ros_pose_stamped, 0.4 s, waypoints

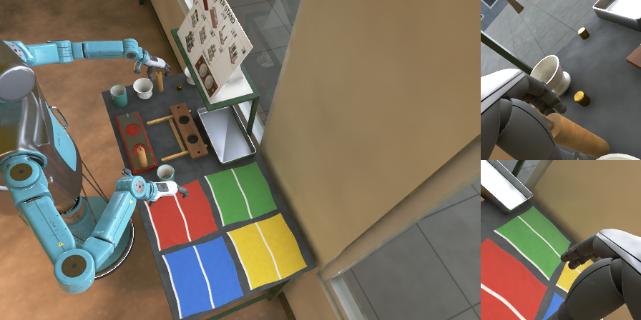R 404 -317 263, 0 0 -100, 100 0 0, 96, tips 15 -12 123, 21 106 124, 4 106 125. L 570 383 97, 0 0 -100, -100 0 0, 57, tips 15 -11 124, 21 -83 125, 4 -82 125. Base. Camera 312 -867 1500, 28 42 -86, 92 -39 10
right_pose: {position: {x: 0.4040, y: -0.3170, z: 0.2633}, orientation: {x: 0.707, y: 0.707, z: 0.000, w: 0.000}}
right_gripper: {position: 0.0960}
right_thumb: {thumb_x: 0.0150, thumb_y: -0.0120, thumb_z: 0.1231}
right_index: {index_x: 0.0212, index_y: 0.1056, index_z: 0.1243}
right_middle: {middle_x: 0.0040, middle_y: 0.1063, middle_z: 0.1253}
left_pose: {position: {x: 0.5699, y: 0.3826, z: 0.0969}, orientation: {x: -0.707, y: 0.707, z: 0.000, w: 0.001}}
left_gripper: {position: 0.0565}
left_thumb: {thumb_x: 0.0153, thumb_y: -0.0110, thumb_z: 0.1242}
left_index: {index_x: 0.0207, index_y: -0.0829, index_z: 0.1252}
left_middle: {middle_x: 0.0037, middle_y: -0.0822, middle_z: 0.1251}
base: {forward: 0.0000, left: 0.0000, turn_left: 0.000}

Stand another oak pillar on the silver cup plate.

right_pose: {position: {x: 0.4040, y: -0.3169, z: 0.2633}, orientation: {x: 0.707, y: 0.707, z: 0.000, w: 0.000}}
left_pose: {position: {x: 0.5697, y: 0.3819, z: 0.0967}, orientation: {x: -0.708, y: 0.707, z: 0.000, w: 0.001}}
left_gripper: {position: 0.0410}
left_thumb: {thumb_x: 0.0154, thumb_y: -0.0187, thumb_z: 0.1242}
left_index: {index_x: 0.0207, index_y: -0.0739, index_z: 0.1252}
left_middle: {middle_x: 0.0038, middle_y: -0.0736, middle_z: 0.1252}
base: {forward: 0.0002, left: -0.0006, turn_left: 0.000}
